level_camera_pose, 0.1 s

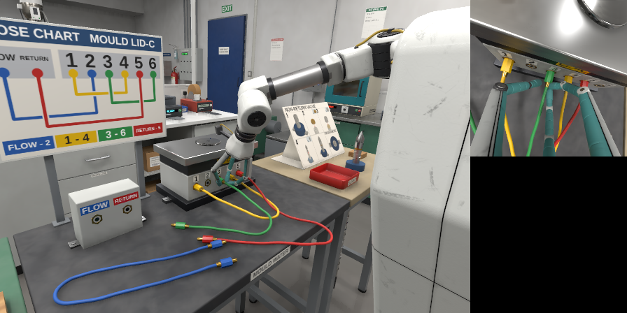R -14 355 800, -23 87 43, 87 -1 49, 13, tips 0 -24 200, 6 4 201, -5 5 200. Base. Camera 429, 1 32 95, 100 -4 0
R496589450477587543587499549013t500500500i500500500m500500500 B500500500

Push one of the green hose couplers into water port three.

R496589450477588542587499550015t500491501i496493497m500498499
